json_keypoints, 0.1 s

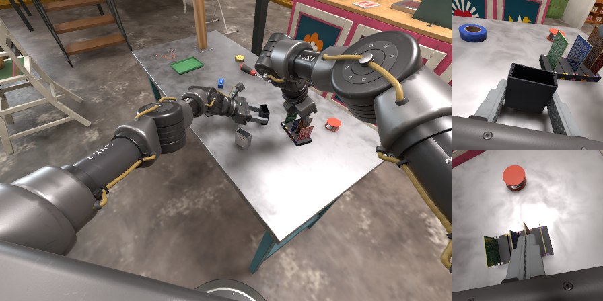R 694 -141 103, 27 -46 -85, -86 -51 0, 1. L 764 2 29, 31 -88 -37, -94 -33 0, 54. Camera 125 15 563, 62 13 -77, 20 -98 0
{"right": {"points": [661.5, -86.1, 204.2, 702.9, -135.7, 102.5, 685.2, -146.2, 102.5]}, "left": {"points": [727.1, 107.5, 73.8, 729.2, -10.0, 29.3, 799.4, 14.9, 29.2]}}

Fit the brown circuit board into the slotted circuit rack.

{"right": {"points": [662.7, -86.4, 198.2, 703.9, -135.7, 96.4, 686.6, -145.8, 96.3]}, "left": {"points": [727.1, 107.3, 73.8, 733.7, -8.4, 29.0, 794.5, 13.1, 29.0]}}
